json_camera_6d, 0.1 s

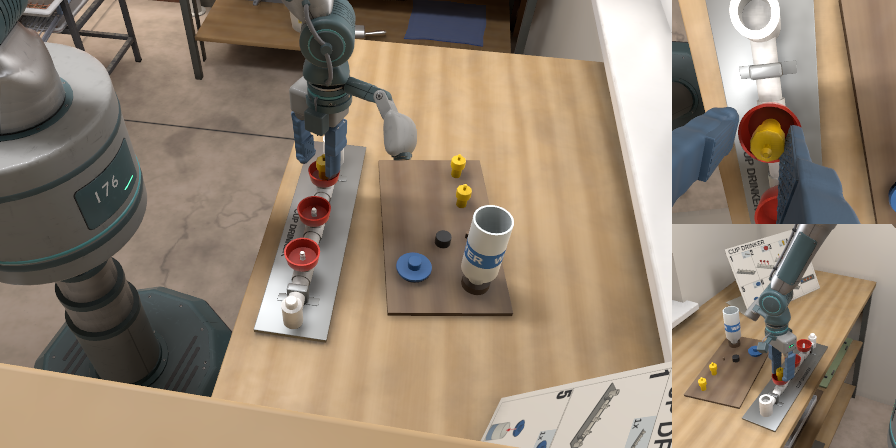R -10 -97 1022, 0 66 75, 84 40 -36, 37. Base. Camera 795, 0 -66 -75
{"arm": {"position": [-0.010, -0.097, 1.022], "rotation": [0.538, -0.631, 0.559, 0.843, 0.400, -0.360], "gripper": 0.037}, "base": [0.000, 0.000, 0.000]}

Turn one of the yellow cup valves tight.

{"arm": {"position": [-0.010, -0.098, 1.022], "rotation": [0.526, -0.636, 0.564, 0.850, 0.392, -0.351], "gripper": 0.037}, "base": [0.000, 0.000, 0.000]}
